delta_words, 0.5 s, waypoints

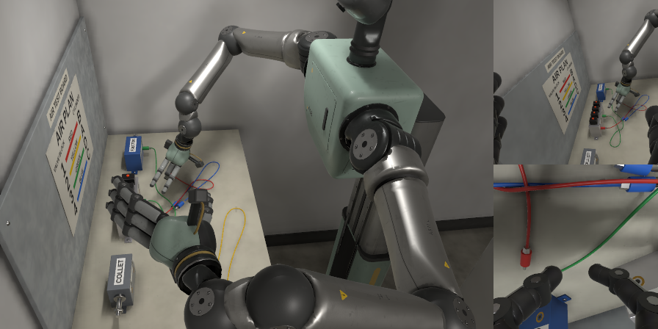R -228 977 1137, -34 94 7, -32 -5 -95, 24, tips 0 -22 145, 23 102 129, 0 20 147, -23 103 129. L -110 455 468, -42 10 90, 87 34 36, 126, tips 0 76 145, 23 -74 147, 0 -74 147, -23 -74 147. Base. Camera 1939, 3 63 78, 100 -5 0

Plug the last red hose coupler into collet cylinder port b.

R left 15 down 35 away 83 tipaway 2 cw 20 tipright 1 open 1t500500500i500500500m500500500r500499501 L away 1 tipaway 0
